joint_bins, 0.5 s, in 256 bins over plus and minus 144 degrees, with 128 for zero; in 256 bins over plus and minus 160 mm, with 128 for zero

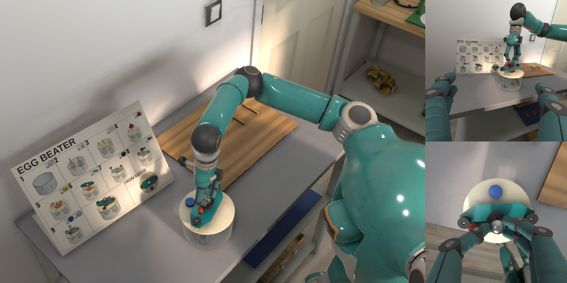R joints 105 58 -68 98 -80 97 6, 489 -142 164, 0 0 -100, -53 -85 0, 18, tips 0 -18 145, 12 18 146, -12 18 146. L joints 24 41 18 117 -69 66 -135, 453 196 200, 36 -93 -7, -93 -37 0, 126, tips 0 75 145, 12 -74 147, -12 -74 147. Torso joints 450. Base. Camera 574 609 1170, -9 -69 -72, -99 14 0

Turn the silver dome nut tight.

130 129 125 128 130 126 183 6 128 128 128 128 128 128 128 128 128 128 128 128 128 128 128 128 255 128 128 128 128 128 128 128 128 128 127 128 128 128
